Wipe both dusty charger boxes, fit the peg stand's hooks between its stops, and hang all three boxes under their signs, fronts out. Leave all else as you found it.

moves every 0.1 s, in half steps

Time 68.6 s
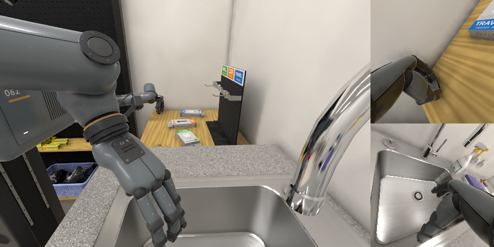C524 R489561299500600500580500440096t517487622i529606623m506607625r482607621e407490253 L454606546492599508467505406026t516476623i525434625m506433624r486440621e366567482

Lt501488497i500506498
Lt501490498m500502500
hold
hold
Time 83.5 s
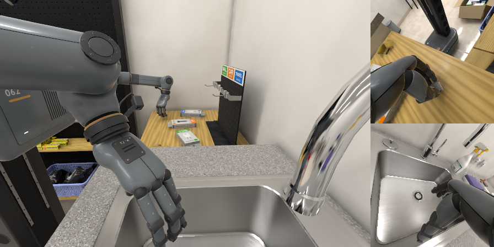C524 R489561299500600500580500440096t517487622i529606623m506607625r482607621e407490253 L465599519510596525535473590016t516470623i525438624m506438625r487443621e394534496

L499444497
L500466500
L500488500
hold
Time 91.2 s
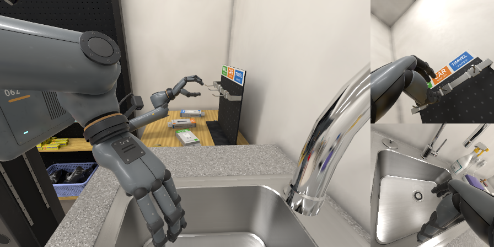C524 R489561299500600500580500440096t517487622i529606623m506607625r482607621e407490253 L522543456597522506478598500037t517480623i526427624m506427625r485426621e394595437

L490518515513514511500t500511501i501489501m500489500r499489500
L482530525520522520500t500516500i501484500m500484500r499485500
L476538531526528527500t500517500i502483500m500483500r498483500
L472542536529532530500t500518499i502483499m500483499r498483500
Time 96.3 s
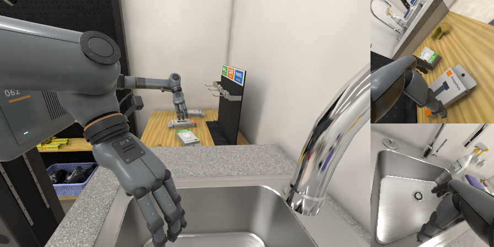C524 R489561299500600500580500440096t517487622i529606623m506607625r482607621e407490253 L496591489519598502485501599096t517512622i529395623m506394624r482394621e403540493

L503518499t500495501i500503501m500502500
L504538500t500490501i499509501m500506500r500504500
L504552500t500491501
L504554500t500494500i499506500m500506500r500504499
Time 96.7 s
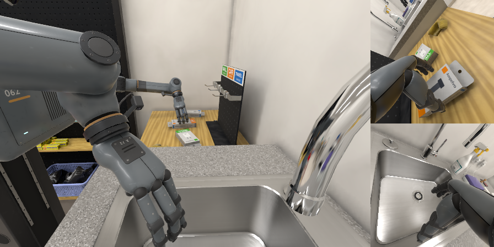C524 R489561299500600500580500440096t517487622i529606623m506607625r482607621e407490253 L496599489519598502485501599084t517502623i528404625m506399624r482398622e405543492

L503544499t500494500i500505500m500506500r500503499
L500528500t500494500i499506500m500506500r500504500
L498514499t500493500i499506500m500506500r501506500
L498508499t500498500i500501500m500505500
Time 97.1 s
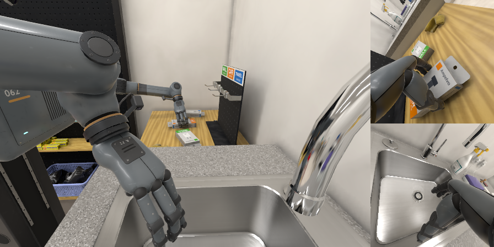C524 R489561299500600500580500440096t517487622i529606623m506607625r482607621e407490253 L497605489519598502485501599075t516498623i528408624m506406624r483404621e406546491

Lm500501500r500505500
R500500500 L500504500t501487501i499507501m500502501r501508500
Lt502476500i499513501m500505500r501508500
Lt502469498i499517500m500508500r500504500
Lr500504500
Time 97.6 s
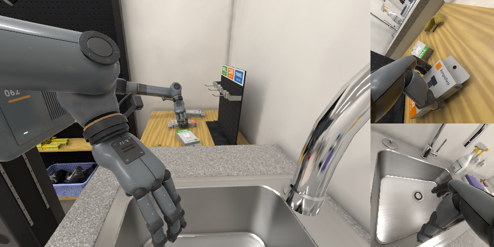C524 R489561299500600500580500440096t517487622i529606623m506607625r482607621e407490253 L497605489519598503485500599071t516496624i528409625m506408625r483408621e406546490

Li499516500r500505500
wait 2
L500492500
L500478500
L500452500
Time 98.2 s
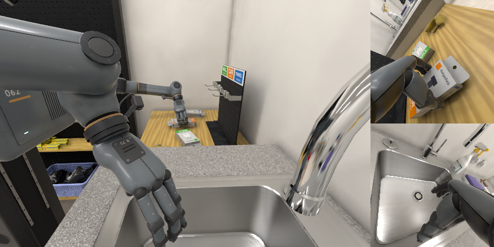C524 R489561299500600500580500440096t517487622i529606623m506607625r482607621e407490253 L497602489519598502485500599071t516496624i528409625m506408625r483408621e405545491

L498434499
L498432499
L499446497
L501468498
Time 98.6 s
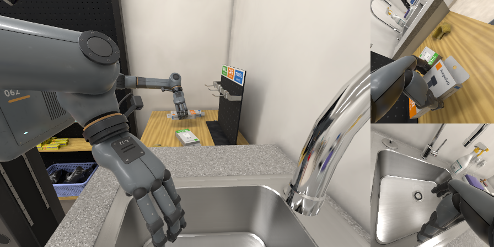C524 R489561299500600500580500440096t517487622i529606623m506607625r482607621e407490253 L496589489519598503485500599071t516496624i528409625m506408625r483408621e404539493

hold
hold
hold
L503486497492492499500
L505472493484484498500
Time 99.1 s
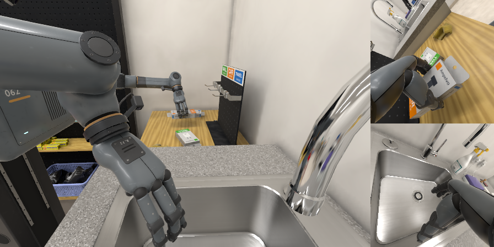C524 R489561299500600500580500440096t517487622i529606623m506607625r482607621e407490253 L497588488519598500483503599071t516496624i528409625m506408625r483408621e404539493

L506460489474474497500e482514502
L509450486465464496500
L510444485461460496500
L511440483459460495500
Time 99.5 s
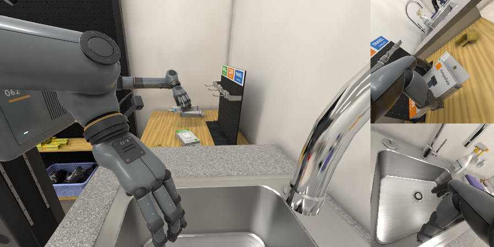C524 R489561299500600500580500440096t517487622i529606623m506607625r482607621e407490253 L499578485524596483460526588071t516496624i528409625m506408625r483408621e398541494

L511444481457460495500
L511454481457458495500
L511466481456458497500
L510478480456460497500
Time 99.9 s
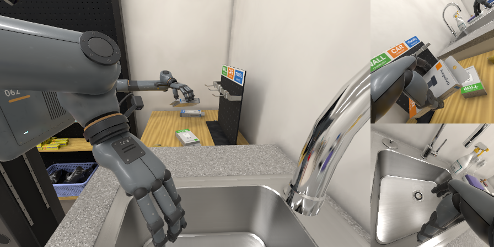C524 R489561299500600500580500440096t517487622i529606623m506607625r482607621e407490253 L502567481535586462438551559071t516496624i528409625m506408625r483408621e389547494

L511490481457460495500
L512496479457458495500
L511498476459458495500
L511498476460458494500
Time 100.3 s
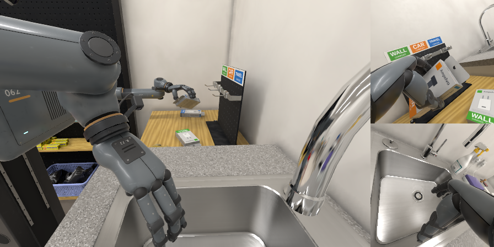C524 R489561299500600500580500440096t517487622i529606623m506607625r482607621e407490253 L505565476551571451427566519071t516496624i528409625m506408625r483408621e379557490

L511500476458458493500
L513500477457458495500
L513500477459460495500
L512500474459460495500
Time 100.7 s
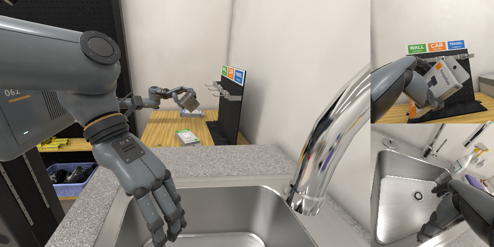C524 R489561299500600500580500440096t517487622i529606623m506607625r482607621e407490253 L508564471569552450431567474071t516496624i528409625m506408625r483408621e372568482

L512500474459458495500
L512498474457458495500
L514498473457458495500t503471497i499516500r500505501
L514498473459458495500e520554441
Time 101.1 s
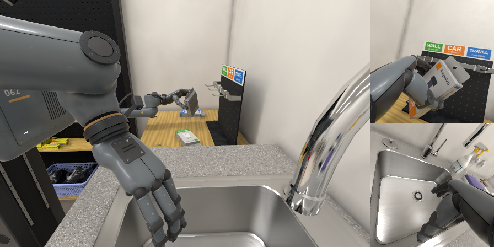C524 R489561299500600500580500440096t517487622i529606623m506607625r482607621e407490253 L511563466585535461447555435071t516496624i528409625m506408625r483408621e372579471

L514498473459458495500e529552434
L514498473459460495500i499516500r500504500e540554421
L515498471459458495500e549552407
L517498472459458495500
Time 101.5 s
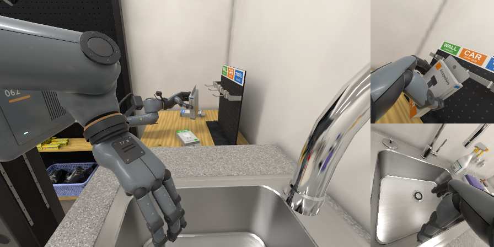C524 R489561299500600500580500440096t517487622i529606623m506607625r482607621e407490253 L514562461595523480474531409071t517496624i528409625m506408625r483408621e379591455

L519494473461460496500
L522496474463462497500e570516426
L531498480471470498500e570500462
L538498489480478497500e566494478
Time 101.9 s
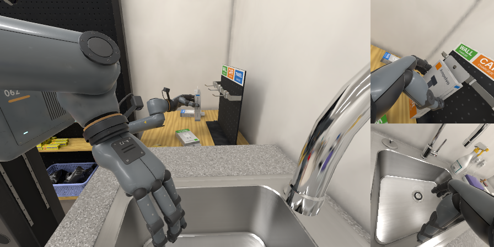C524 R489561299500600500580500440096t517487622i529606623m506607625r482607621e407490253 L519561456598517501500505400071t517496624i528409625m506408625r483408621e393595439

L538498495488488498500
L530498498
L517498500
hold
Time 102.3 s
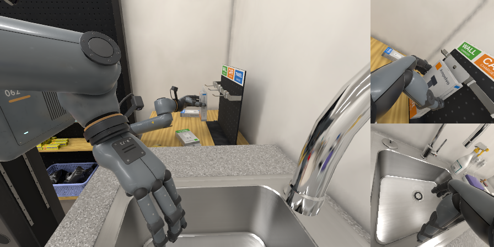C524 R489561299500600500580500440096t517487622i529606623m506607625r482607621e407490253 L526561455598517506506500400071t517496624i528409625m506408625r483408621e401594437

hold
hold
L506498500499500502500
L513498500
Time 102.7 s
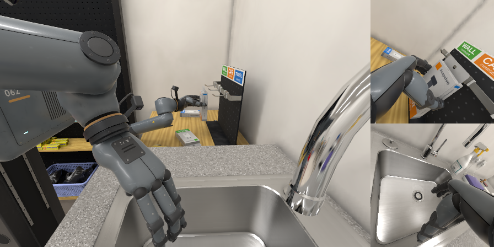C524 R489561299500600500580500440096t517487622i529606623m506607625r482607621e407490253 L526561456598517506506499400071t517496624i528409625m506408625r483408621e402593437

L517498500500502504500
L519498501
L516498502
L515502501
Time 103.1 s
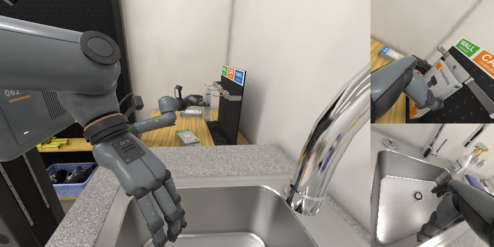C524 R489561299500600500580500440096t517487622i529606623m506607625r482607621e407490253 L530561456598519505505500400071t517496624i528409625m506408625r483408621e406592437

L515504501
L516506502
L518508503
L518508503
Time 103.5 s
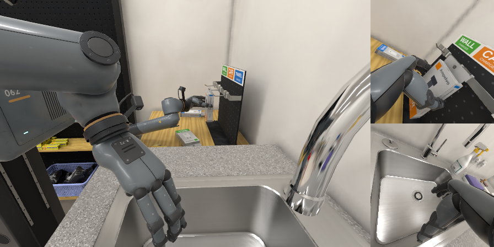C524 R489561299500600500580500440096t517487622i529606623m506607625r482607621e407490253 L534562456598519505505500400071t517496624i528409625m506408625r483408621e408591437

L523504502
L527502502
L523502502499500502500e521490506
L516502502
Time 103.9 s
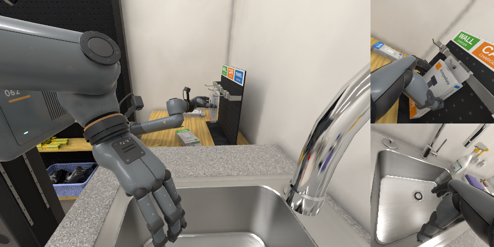C524 R489561299500600500580500440096t517487622i529606623m506607625r482607621e407490253 L539563456598520505505500400071t517496624i528409625m506408625r483408621e412590437

hold
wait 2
L500500500
Lt502478499i499512500m500505499r500503500
Lt500493500i500504500m500502500r500501500
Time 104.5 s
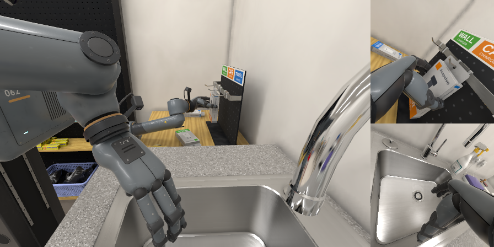C524 R489561299500600500580500440096t517487622i529606623m506607625r482607621e407490253 L540563456598520505505500400071t517496624i528409625m506408625r483408621e413589437

L501500498t500501500i500499500m500499500r500499500
Lt500501500i500499500m500499500r500499500
L498498499t500501500i500498500m500498500r500498500
Lt500501500i500498500m500498500r500497500
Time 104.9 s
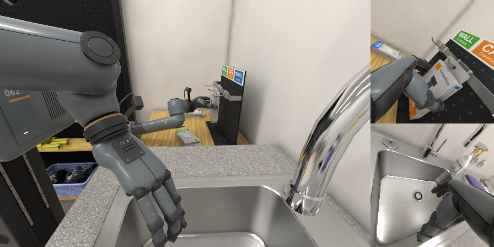C524 R489561299500600500580500440096t517487622i529606623m506607625r482607621e407490253 L540563456598520505505500400076t516499623i528406624m506406625r483406621e413589437

L496500500t501506500i500495500m500495500r500495500
L491500501t501511499i501491500m500490500r499492500
L484500498m500491500r499493500
L469500497m500495500
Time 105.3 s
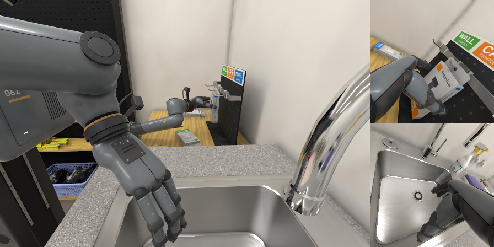C524 R489561299500600500580500440096t517487622i529606623m506607625r482607621e407490253 L538563456598520505505500400095t517509623i529397624m506397625r482398621e412590437

L455500496m500499500
L443500498
L439500497e447516506
L446500497e453510519
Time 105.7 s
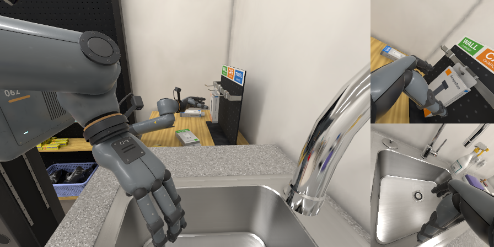C524 R489561299500600500580500440096t517487622i529606623m506607625r482607621e407490253 L527563456598520505505500400096t517510622i529397624m506396625r482397621e402593437

L460500498e463506518
L479500499
hold
hold
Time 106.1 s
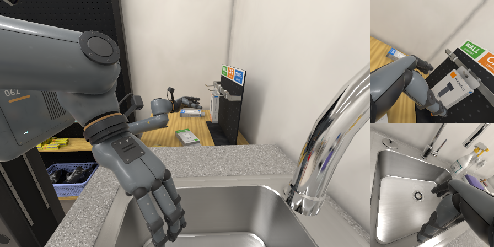C524 R489561299500600500580500440096t517487622i529606623m506607625r482607621e407490253 L521563455598520505505500400096t517510622i529397624m506396625r482397621e397594439

hold
L497504497506506507500i500499500r500499500
L494510493511512517500t500502500i500498499m500498500r500497500
L491516490517518528500r500498500
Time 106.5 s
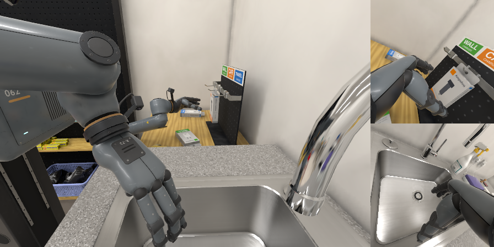C524 R489561299500600500580500440096t517487622i529606623m506607625r482607621e407490253 L521565454597525501500504400096t517511622i529397624m506395625r482395621e396594441

L488518487524524534500
L487522484526528539500
L487522484527528542500e494484551
L487522482526530544500e501480554
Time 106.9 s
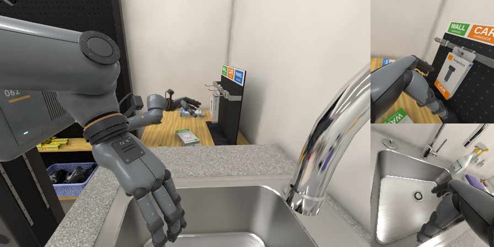C524 R489561299500600500580500440096t517487622i529606623m506607625r482607621e407490253 L517570451585552491478519404096t517512622i529399625m506394625r482394621e393592449

L487524482526530544500e508478548
L488524481527530542500e514478543
L490524481527528542500e519476541
L490522481527528542500
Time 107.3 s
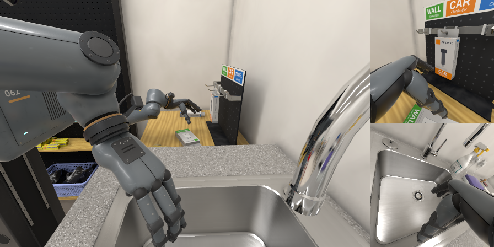C524 R489561299500600500580500440096t517487622i529606623m506607625r482607621e407490253 L514577447562578488451526417096t517512622i529399625m506394625r482394621e396587459

L491524479527530542500
L491526479526528544500
L491526479526528544500
L491526479527528542500
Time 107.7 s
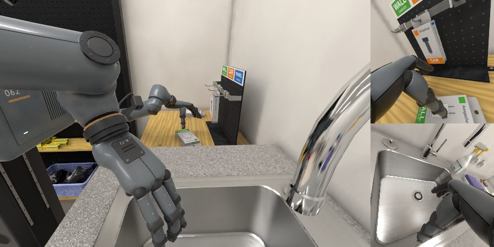C524 R489561299500600500580500440096t517487622i529606623m506607625r482607621e407490253 L511583443532595495427521435096t517512622i529399625m506394625r482394621e403582465

L489528479527530542500
L491526479525528541500
L492526480522526538500
L493520485519520530500
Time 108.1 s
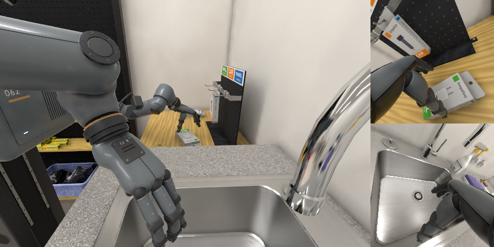C524 R489561299500600500580500440096t517487622i529606623m506607625r482607621e407490253 L508589439503599511411507455096t517512622i529399625m506394625r482394621e412577466

L493514489513514522500e524482505
L496506494506508513500e513488505
hold
L500500500500500500500
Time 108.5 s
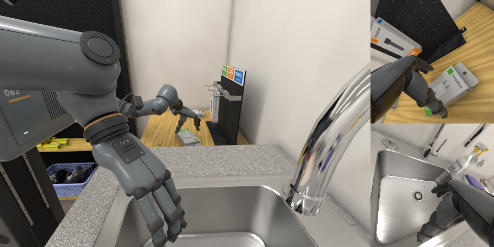C524 R489561299500600500580500440096t517487622i529606623m506607625r482607621e407490253 L506591438493598517408500462096t517512622i529399625m506394625r482394621e415574467

hold
L501504498t500498501i500501500m500502500r500503500
L503516499t500496501i500503500m500505500r500505500
L503532499t500495502i500502500r500505500
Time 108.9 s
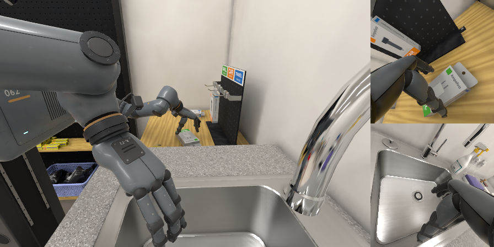C524 R489561299500600500580500440096t517487622i529606623m506607625r482607621e407490253 L507593437493598517408500462093t517510623i528404627m506397625r482398621e415575466

L503546499t500494501i500499499m500505500r500505500
L501552498i500497498m500505500r500505500
L500542500t500496500i500496498m500505500r500505500
L500528500t500496500i501493498m500505500r500505500
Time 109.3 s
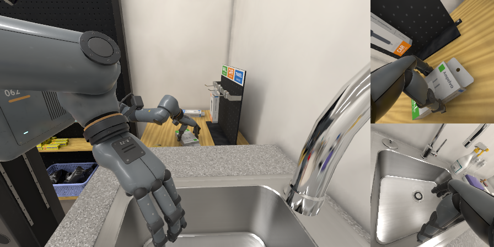C524 R489561299500600500580500440096t517487622i529606623m506607625r482607621e407490253 L507603437493598517408500462083t517504624i528405627m506403625r483404621e412577466

L501514498t499500500i501492498m500505500r500505500
L500506500m500505500r500505500
Lt500501500m500505500r500505500
L500502500m500505500r500505500
